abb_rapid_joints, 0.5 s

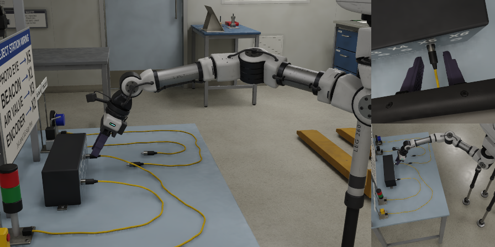R joints 67 100 -108 57 -72 51 2, 855 -461 71, 48 -13 -87, -26 -96 0, 34. Torso joints 578. Base. Camera 1118 792 549, -39 -87 -30, -91 41 0
MoveAbsJ [67.4,100.3,-108.4,57.0,-72.0,50.8,2.1], vmax, fine, tool0;
g_MoveTo 34.0;
Set_torso [577.6];
Set_base [0.0,0.0,0.0];

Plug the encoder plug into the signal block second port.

MoveAbsJ [87.8,108.0,-109.6,88.7,-81.0,33.2,16.3], vmax, fine, tool0;
